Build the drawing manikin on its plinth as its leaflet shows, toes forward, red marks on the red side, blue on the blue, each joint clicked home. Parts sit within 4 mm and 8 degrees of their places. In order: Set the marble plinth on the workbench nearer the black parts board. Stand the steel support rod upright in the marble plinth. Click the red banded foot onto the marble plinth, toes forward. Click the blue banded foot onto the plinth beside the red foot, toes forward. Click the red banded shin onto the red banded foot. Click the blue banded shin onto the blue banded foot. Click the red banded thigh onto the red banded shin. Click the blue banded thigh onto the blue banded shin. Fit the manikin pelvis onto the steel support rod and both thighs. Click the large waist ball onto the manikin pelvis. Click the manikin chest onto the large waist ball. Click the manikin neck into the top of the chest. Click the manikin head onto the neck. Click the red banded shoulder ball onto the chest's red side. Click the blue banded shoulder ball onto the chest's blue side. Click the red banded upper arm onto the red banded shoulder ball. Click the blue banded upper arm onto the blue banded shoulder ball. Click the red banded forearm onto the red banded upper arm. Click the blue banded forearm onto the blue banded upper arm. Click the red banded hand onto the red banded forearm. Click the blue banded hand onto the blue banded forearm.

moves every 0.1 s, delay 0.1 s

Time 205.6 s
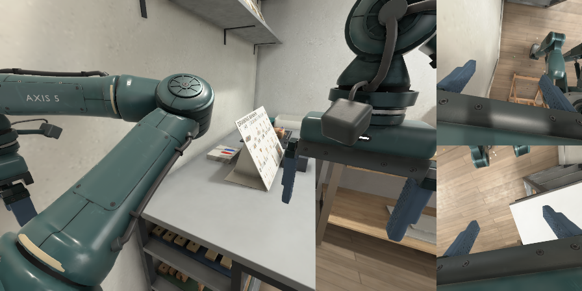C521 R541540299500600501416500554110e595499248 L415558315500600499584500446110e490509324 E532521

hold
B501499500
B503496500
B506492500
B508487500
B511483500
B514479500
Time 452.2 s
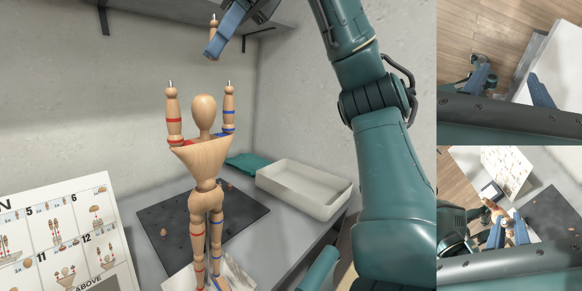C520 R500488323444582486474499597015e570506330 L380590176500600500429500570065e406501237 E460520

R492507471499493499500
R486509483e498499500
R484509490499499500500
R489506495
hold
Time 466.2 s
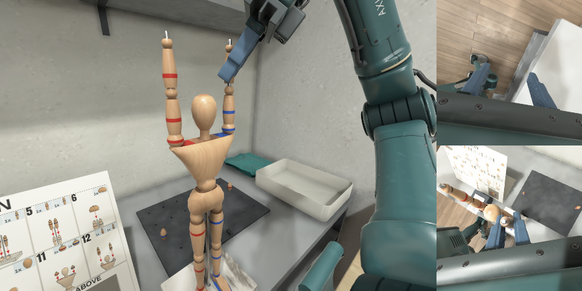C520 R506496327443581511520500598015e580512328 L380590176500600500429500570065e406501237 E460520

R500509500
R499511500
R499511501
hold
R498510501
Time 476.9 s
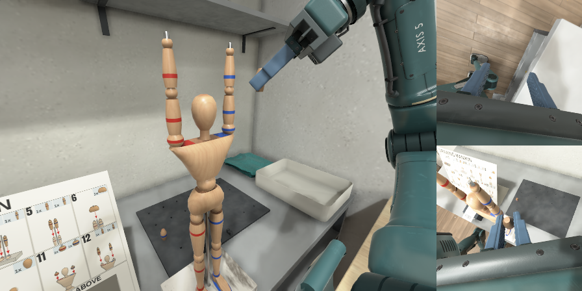C520 R519496330431571517524499597016e593525325 L380590176500600500429500570065e406501237 E460520

R497462462500481500500
R491465463500482500500
R482472466499484500500
R473480471499488500500e480476498
R463491478500492501500e481481499
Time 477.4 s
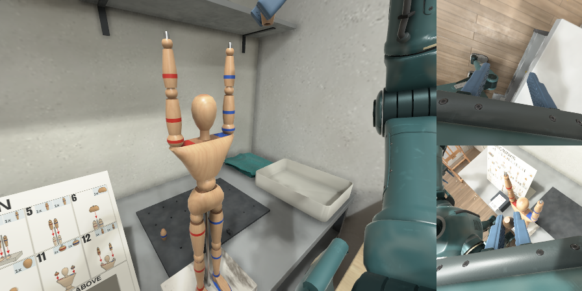C520 R513478310430571494491500600016e582509325 L380590176500600500429500570065e406501237 E460520

R458498483500495501500e481486501
R464503490
R475504495
R488503498
hold
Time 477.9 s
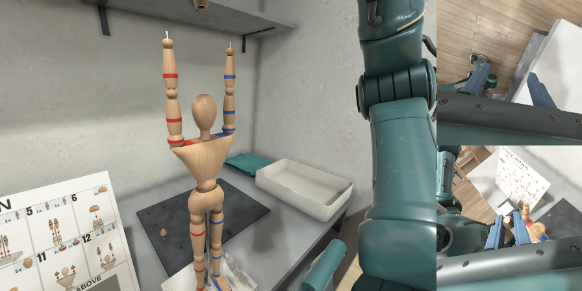C520 R496478304430571489485500599016e572501326 L380590176500600500429500570065e406501237 E460520

hold
hold
R491501507
R482502514
R478504517501500500500
R479504516
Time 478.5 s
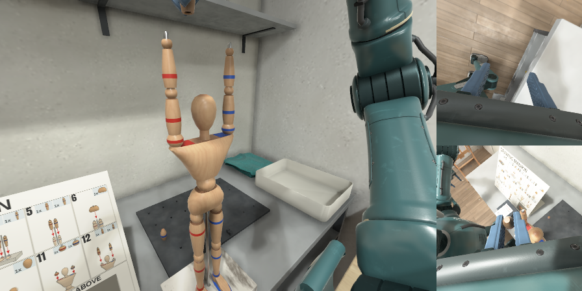C520 R491478307430571489485500599016e569501327 L380590176500600500429500570065e406501237 E460520

R486504510
R494505504
R499506501
R500506500
R500504500
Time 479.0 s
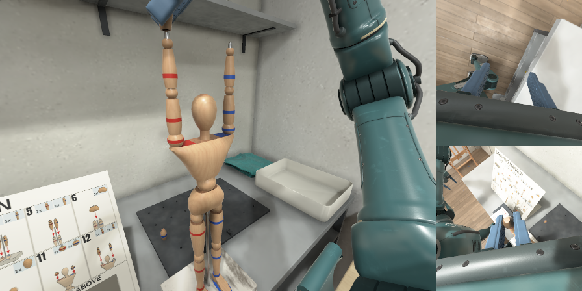C520 R486481311430571490485499599016e567502329 L380590176500600500429500570065e406501237 E460520

hold
hold
R500504500
R500508500
R501509500
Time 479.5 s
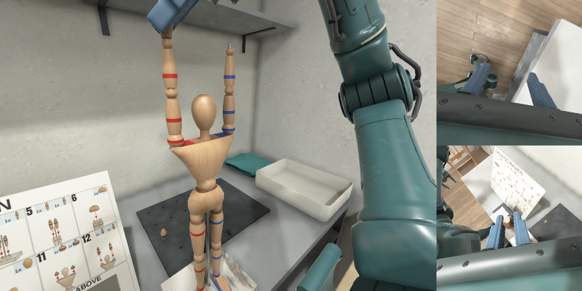C520 R486483311429570490485499599016e569504329 L380590176500600500429500570065e406501237 E460520

R500511501
R499511502
R499511502
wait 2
R499506503
R498502503
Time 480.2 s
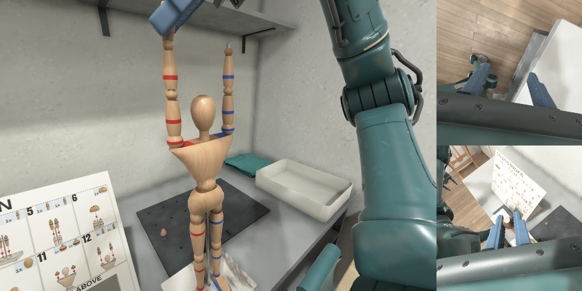C520 R486483311428569490485498599016e570505330 L380590176500600500429500570065e406501237 E460520

R498500502
R499498500
R500498500e501496497
hold
hold
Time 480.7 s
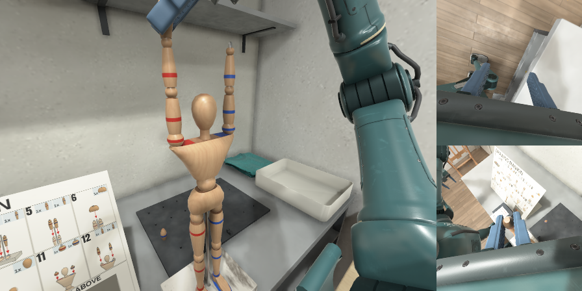C520 R486483311430571490485499599016e568503328 L380590176500600500429500570065e406501237 E460520

hold
R500498500500500500511
hold
hold
hold
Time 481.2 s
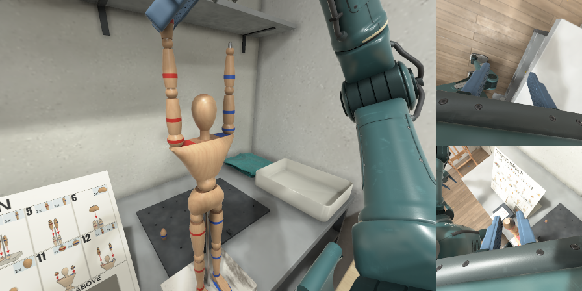C520 R486482311430571490485499599027e568502328 L380590176500600500429500570065e406501237 E460520

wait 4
R501501500
hold
hold
hold
R499490500
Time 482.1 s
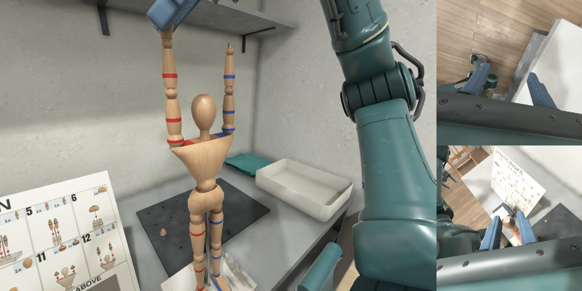C520 R486482311430571490485499599027e568503328 L380590176500600500429500570065e406501237 E460520

R499480502500499501500
R496477506
R492481514500498500500
R485488525500495500500
R480497535500494501507
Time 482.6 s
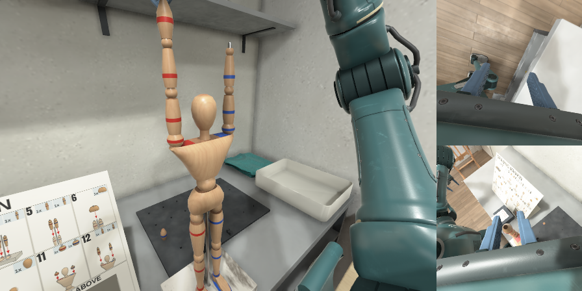C520 R484473314430571489483499599027e563498327 L380590176500600500429500570065e406501237 E460520

R477504541500493502500
R477511542500492502500
R480523537499491501500e487512511
R484535529499491501500
R489545522500491502500
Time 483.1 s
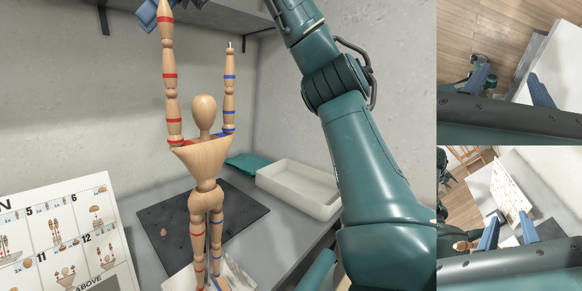C520 R473478335431569478469500595034e552501332 L380590176500600500429500570065e407501237 E460520

R492550515500491502500
R495553510499491502500
R496554507499492501500
R497554507499492501500
R496555507499492501500
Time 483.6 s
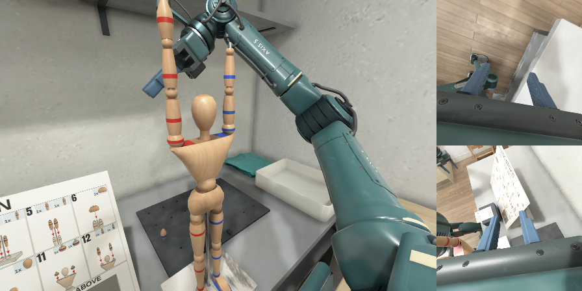C520 R468508343435567465452499588034e558521341 L380590176500600500429500570065e406501237 E460520

R496555507499492501500e510526505
R497554507499492501500e507522504
R497555507499492501500e504522504
R497555508499492501500
R497554507499492501500
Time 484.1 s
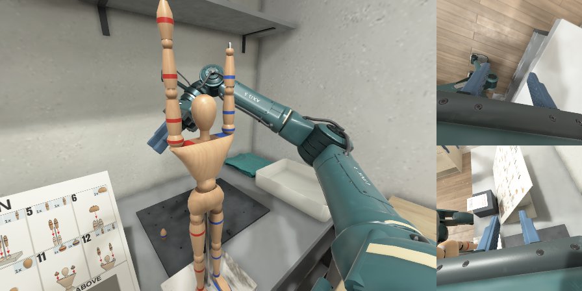C520 R466538348439565454439500579034e561535344 L380590176500600500429500570065e406501237 E460520

R497555507499491500500
R496555508499491500500
R496556508499492501500
R497556507500492501500e490519502
R497554507500492501500e486516502
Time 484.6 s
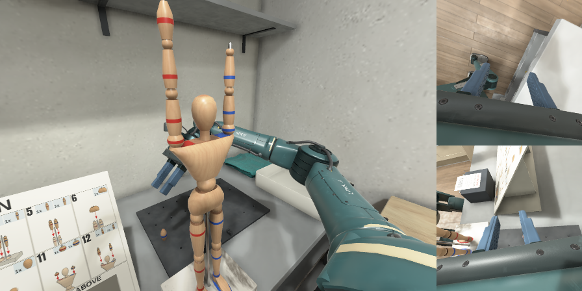C520 R464566351446563444428500569034e557545345 L380590176500600500429500570065e406501237 E460520

R497552507499493501500
R497549507499493500500
R498539505499494500500
R498526503500496500500
R499513502
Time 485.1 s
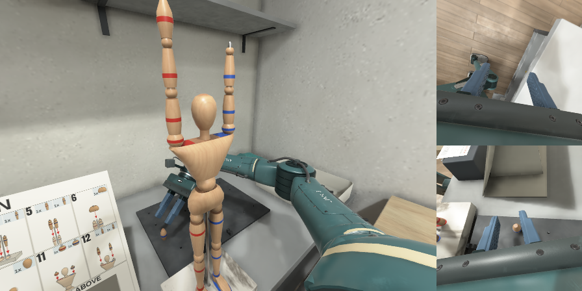C520 R463592355454561436419500559034e548555346 L380590176500600500429500570065e406501237 E460520

hold
hold
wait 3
R500499500
hold
hold
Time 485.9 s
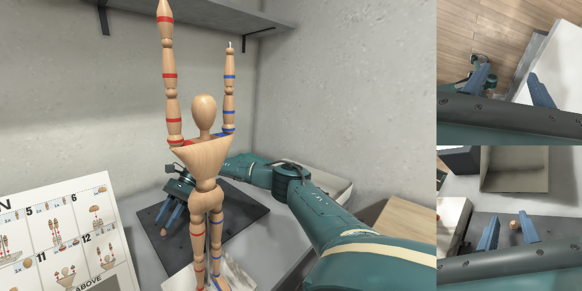C520 R462595356455562436418500558034e547556346 L380590176500600500429500570065e406501237 E460520

hold
R498505498
R495512496
R495518496
R497521498
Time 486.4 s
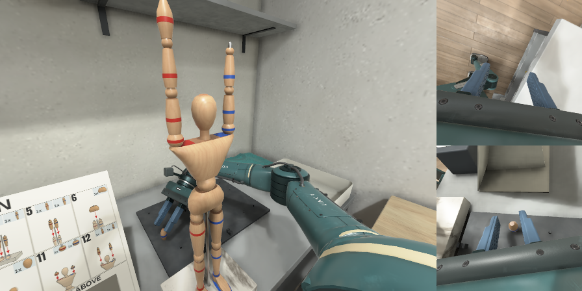C520 R461598355455562436418500558034e546557346 L380590176500600500429500570065e406501237 E460520

R499520499
R499517500
R500511500
R500504500
hold
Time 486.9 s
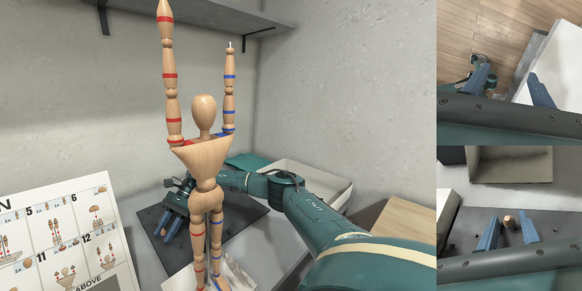C520 R460607354455562436418500558034e544561345 L380590176500600500429500570065e406501237 E460520

R500500500500500500466
hold
hold
hold
hold
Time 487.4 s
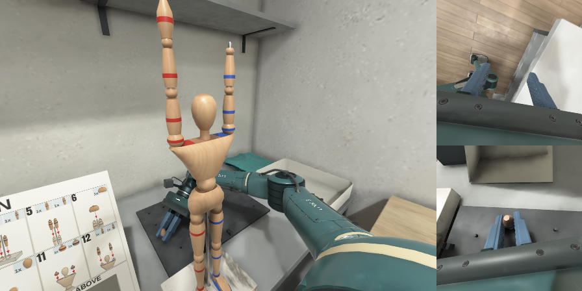C520 R460607354455562436418500558016e544561345 L380590176500600500429500570065e406501237 E460520

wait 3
R500490500
R500477500
R500463500
R500452500500501500500
R501447500500502500500e509476502
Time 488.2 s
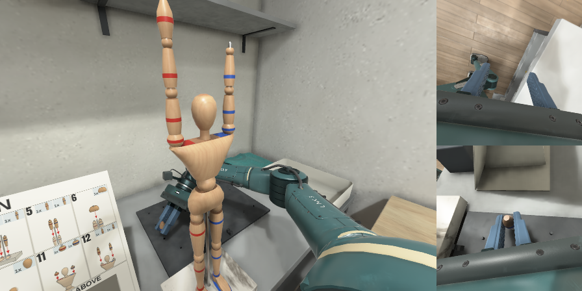C520 R460598354455562436418500558016e546557345 L380590176500600500429500570065e406501237 E460520

R502446499500504500500e510475502
R503444498499506500500e514476500
R504444498499507500500e513479499
R505444498500508500500
R506445497500510500500
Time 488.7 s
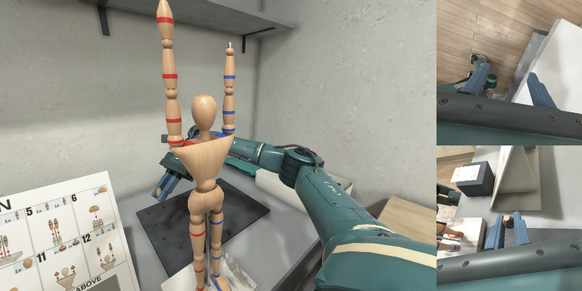C520 R462568353449562440424500565016e552545346 L380590176500600500429500570065e406501237 E460520

R507446496500511500500
R507445497500511500500
R507446497500512500500
R507447497500512500500e509478495
R508445497500512501500e508476494
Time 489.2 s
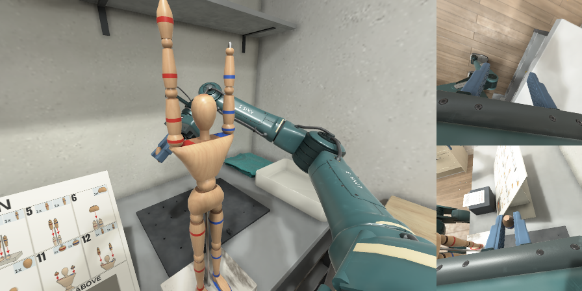C520 R466538351438562452439500579016e559535344 L380590176500600500429500570065e406501237 E460520

R507446497500511500500
R507446497500512500500
R507445497500512500500
R508446497500512500500
R508445496500512500500
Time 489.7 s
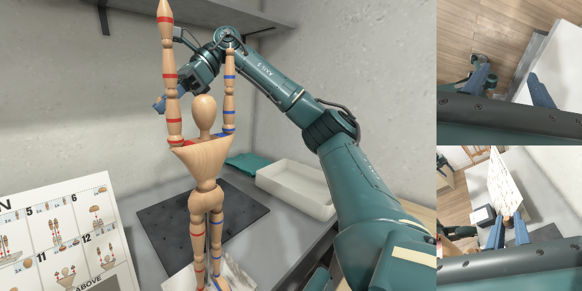C520 R471505349428562469460500592016e560519340 L380590176500600500429500570065e406501237 E460520

R510447495500512500500
R514449494501513500500e499470485
R520455491501513500500e507474484
R526464487500513500500
R532478484500512500500
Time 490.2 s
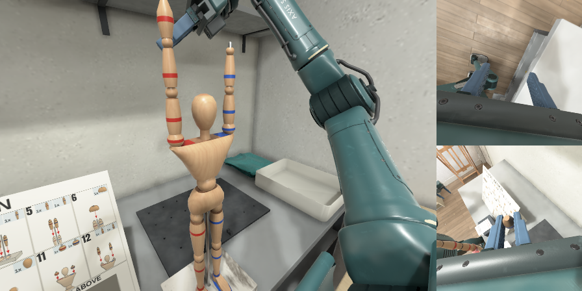C520 R478480346423562485481500598016e559506334 L380590176500600500429500570065e406501237 E460520

R536490481500511500500
R540499477500509500500
R539505475500507500500
R529508479500504500500
R518509484
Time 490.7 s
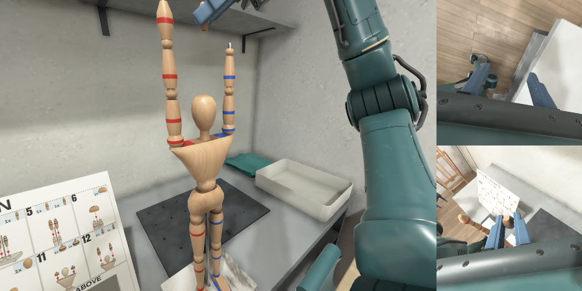C520 R499475333421561501502500600016e577509329 L380590176500600500429500570065e406501237 E460520

R508506492
hold
hold
hold
hold
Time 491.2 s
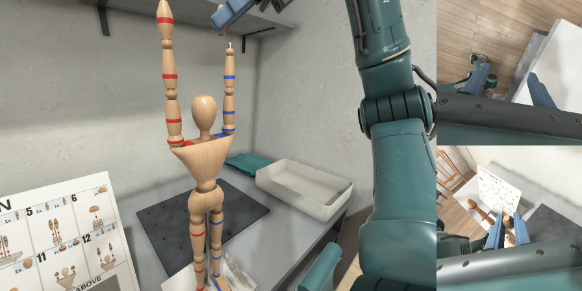C520 R502477330421561501502500600016e579511329 L380590176500600500429500570065e406501237 E460520

R505503494
R510505489501501500500
R509505491
R504505497
R501506500
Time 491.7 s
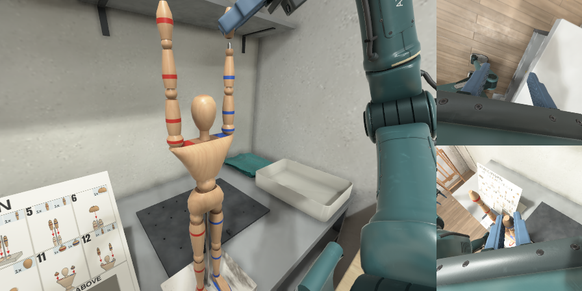C520 R505479327421561503503499600016e581513328 L380590176500600500429500570065e406501237 E460520

R501507500
hold
hold
R499501500
hold
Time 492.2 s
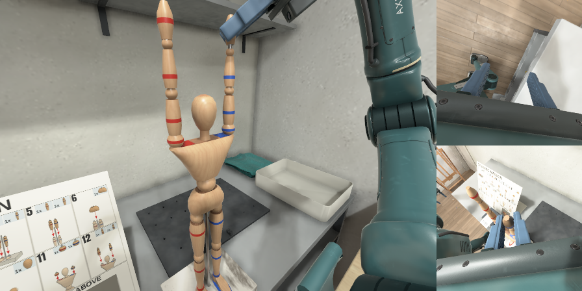C520 R505481327421561503502499600016e582514328 L380590176500600500429500570065e406501237 E460520

R500500500
R500500500
R500504500
R500508500
R500509500
R500511500
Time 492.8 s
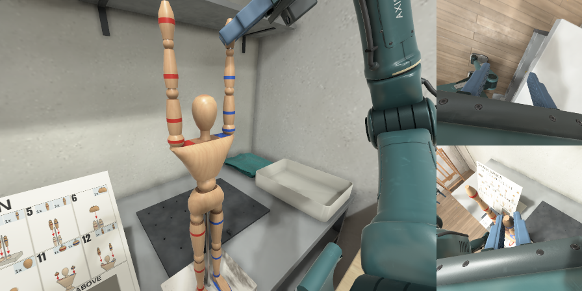C520 R505483327421561503503499600016e583516328 L380590176500600500429500570065e406501237 E460520

hold
R498510502499499498500
Re503502498
hold
hold
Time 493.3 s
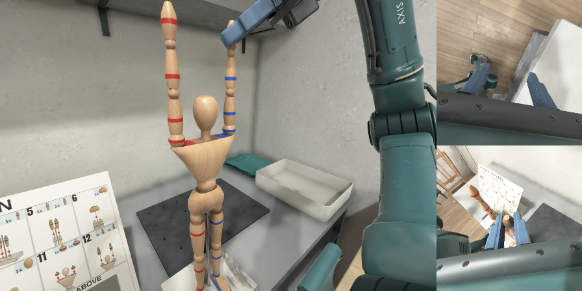C520 R506483327419559502502499600016e585517328 L380590176500600500429500570065e406501237 E460520

R498506502
R498502502
R498500502
R499498501
hold
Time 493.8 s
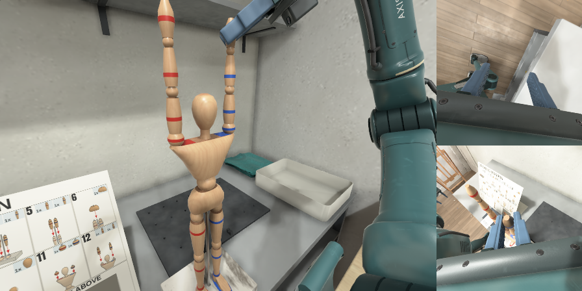C520 R505482327420561501502500600016e584515328 L380590176500600500429500570065e407501237 E460520

hold
hold
R501498500501500500511
hold
hold
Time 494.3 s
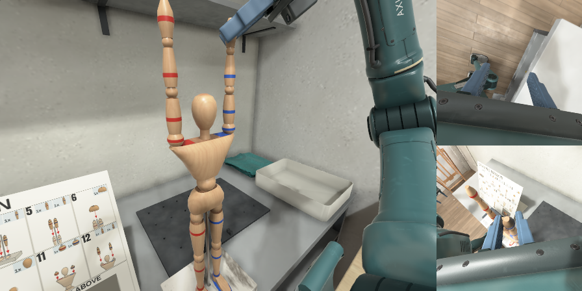C520 R505482327421561502502499600026e583515328 L380590176500600500429500570065e407501237 E460520

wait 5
R499501500
hold
hold
hold
R510497499
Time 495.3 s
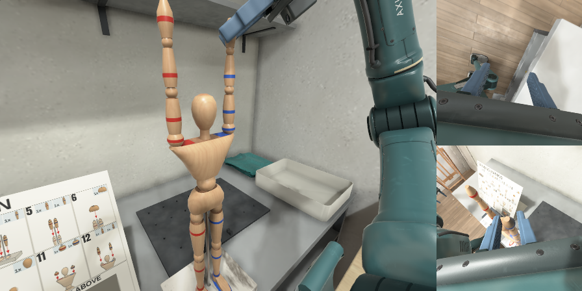C520 R505482327421561502502499600027e583515328 L380590176500600500429500570065e406501237 E460520

R521493498
R529494493
R533499487500500500540
R535507477500500500540
R534514469500500500540
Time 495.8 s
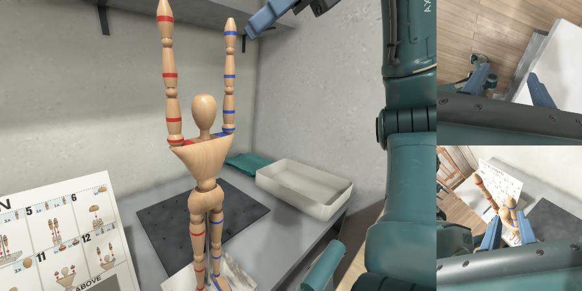C520 R518481323421561502502499600032e589518325 L380590176500600500429500570065e406501237 E460520

R534517465500500500534
R531516467
R524513474
R516509483
R508505491
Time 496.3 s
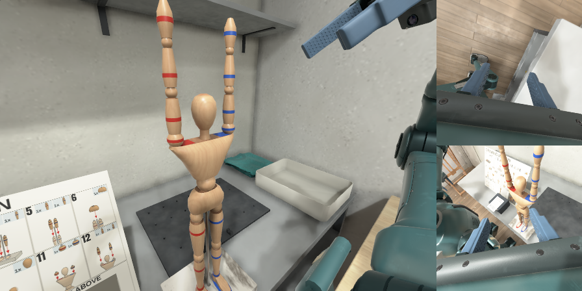C520 R533488307420560503502499600070e596526322 L380590176500600500429500570065e406501237 E460520

hold
hold
hold
hold
hold
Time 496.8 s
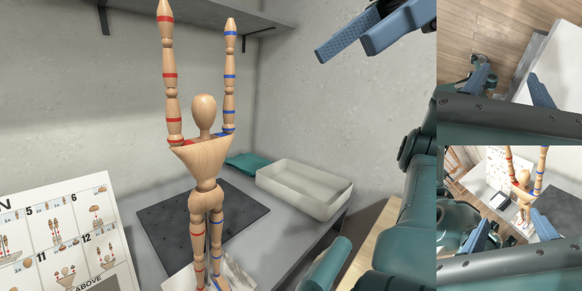C520 R535490305421561502502499600070e596527322 L380590176500600500429500570065e406501237 E460520

hold
hold
hold
hold
hold
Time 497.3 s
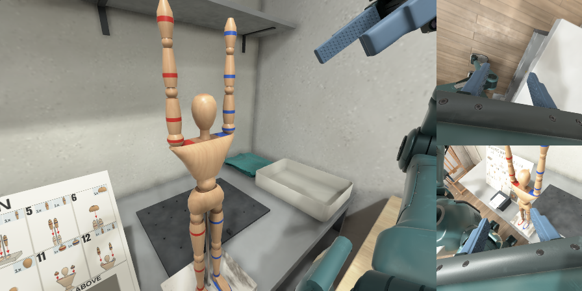C520 R535490305421561502502499600070e596527322 L380590176500600500429500570065e406501237 E460520

done
